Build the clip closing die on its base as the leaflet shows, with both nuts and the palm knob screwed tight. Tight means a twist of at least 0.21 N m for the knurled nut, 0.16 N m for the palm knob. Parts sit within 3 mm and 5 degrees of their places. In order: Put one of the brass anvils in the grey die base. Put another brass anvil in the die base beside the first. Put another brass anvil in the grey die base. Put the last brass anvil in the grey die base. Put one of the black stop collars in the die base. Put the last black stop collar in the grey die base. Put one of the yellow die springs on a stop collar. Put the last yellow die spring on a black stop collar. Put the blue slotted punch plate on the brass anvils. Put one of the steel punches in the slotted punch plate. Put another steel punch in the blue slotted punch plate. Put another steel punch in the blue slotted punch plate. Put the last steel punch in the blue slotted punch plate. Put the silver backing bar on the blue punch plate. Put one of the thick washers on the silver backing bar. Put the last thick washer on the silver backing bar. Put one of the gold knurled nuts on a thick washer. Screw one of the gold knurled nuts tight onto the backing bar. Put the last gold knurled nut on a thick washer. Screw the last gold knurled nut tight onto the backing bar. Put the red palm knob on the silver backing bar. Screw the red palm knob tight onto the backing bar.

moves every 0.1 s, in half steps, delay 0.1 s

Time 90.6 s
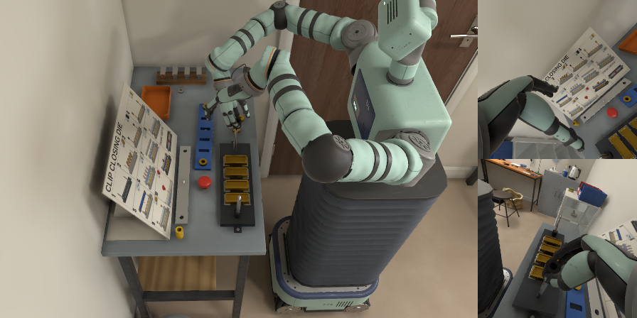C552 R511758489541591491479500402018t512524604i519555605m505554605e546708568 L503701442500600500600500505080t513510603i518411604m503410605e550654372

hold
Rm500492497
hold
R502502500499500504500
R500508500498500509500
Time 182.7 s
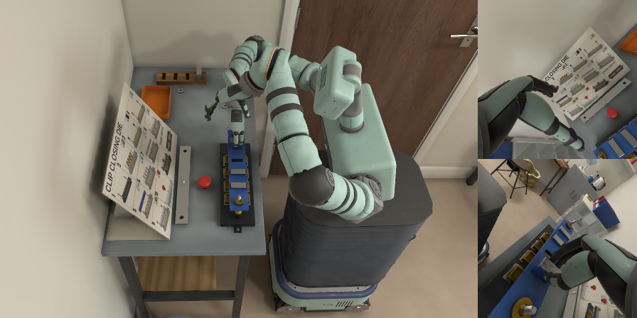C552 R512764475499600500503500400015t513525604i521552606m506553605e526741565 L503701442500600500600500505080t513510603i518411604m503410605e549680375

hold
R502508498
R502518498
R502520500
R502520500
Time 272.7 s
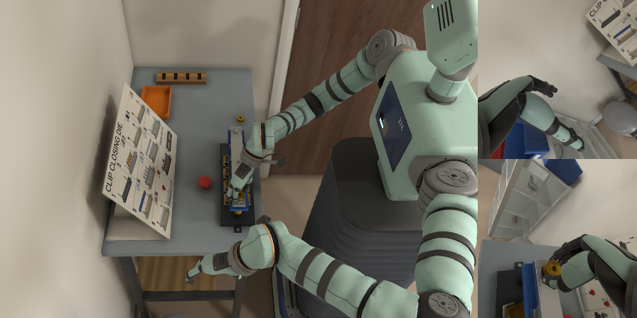C552 R514764421501600500419501441021t513522604i520556605m505556606e574742492 L499718339500600500600500504080t513510603i518411604m503410605e582655299

R505500503500600502500e484494462
R502500502500600500500e502504428
R502500502500600500500t502517496e529512397
R504500501502594502500e525502399
R504500501502558502500
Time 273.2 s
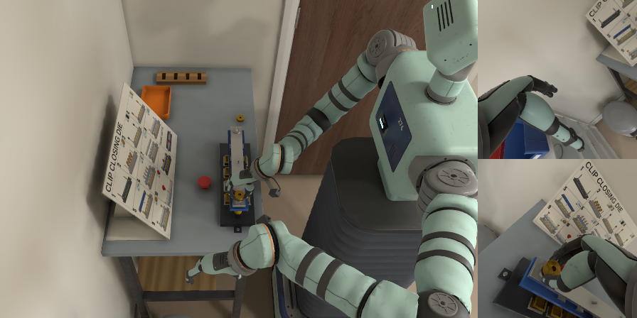C552 R514764422501600499405501530021t514521604i520556605m505555605e577742472 L500718339500600500600500504080t513510603i518411604m503410605e582655299

R502500502502520500500
hold
hold
Rt501513497i499492498m500494498e491496508
R502498502t500505499i500497499m500498499
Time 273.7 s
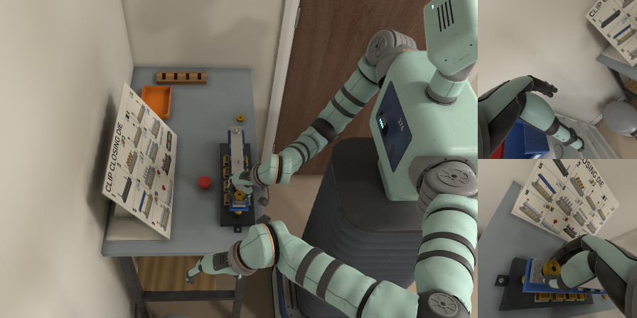C552 R514764422500600500411500546021t514522605i520556605m505555606e577742469 L500718339500600500600500504080t513510603i518411604m503410605e582655299

R502496502500496500500t500499500i500501500m500501500e487496515
R502496502500486500500t500499500i500501500m500501500e479496529
R502496502498450500500t500498500i500502500m500502500
R502498502498412500500t500498500i500502500m500502500
R503498504500396500500t500495500i500505500m500506500
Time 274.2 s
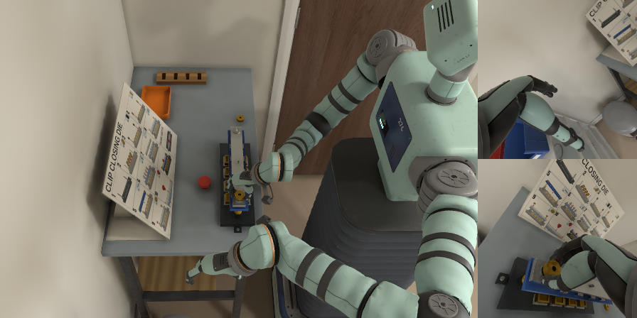C552 R514764421500600500402500521027t514519605i520559606m505558606e569739485 L500718339500600500600500504080t513510603i518411604m503410605e582655299

R503496504500392498500t499496500i500505500m500506499
R502496502499390496500i500503500m500504500
R500496502497390496500m500501500
R500494502498392498500
R500494502496392499500
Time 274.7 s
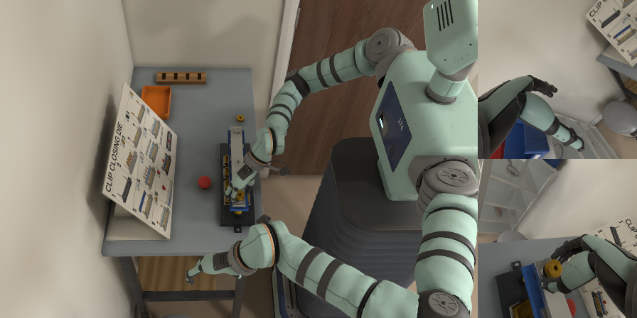C552 R515764422500600502432502427036t513515605i520563606m505564606e555721508 L500718339500600500600500504080t513510603i518411604m503410605e583655299

R498494502497392496500e464448503
R496494503498392498500
R498494500498392498500
R500494500498392498500
R502494500498392498500
